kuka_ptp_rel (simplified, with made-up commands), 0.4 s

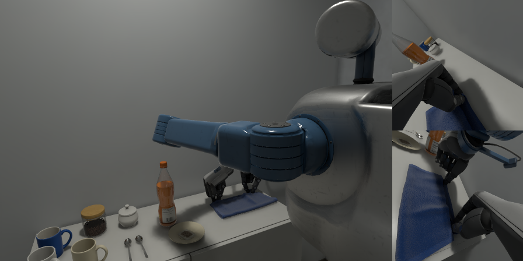R joints 54 47 -69 107 64 -54 4, 694 -127 22, 0 1 -100, 62 79 1, 0, tips 21 57 177, 23 79 179, 9 62 92, -14 58 82, -31 58 74. L joints 89 16 -113 94 73 -100 158, 700 89 22, 1 -1 -100, -21 -98 1, 0, tips 21 -50 177, 24 -72 178, 9 -63 89, -14 -60 80, -31 -59 72. Torso joints 448. Camera -350 626 636, 90 -39 -21, -40 -91 -5

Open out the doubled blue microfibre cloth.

R: PTP_REL {A1 2.27, A2 1.49, A3 1.46, A4 4.45, A5 1.59, A6 -3.99, A7 2.71}
R: SET_index({index_x 0.3, index_y 0.0, index_z -1.1})
R: SET_middle({middle_x 0.1, middle_y 2.5, middle_z -1.5})
R: SET_ring({ring_x 0.4, ring_y 1.7, ring_z -1.6})
L: PTP_REL {A1 2.81, A2 1.40, A3 2.39, A4 3.86, A5 2.92, A6 -3.43, A7 0.38}
SET_torso({t1 5.0})
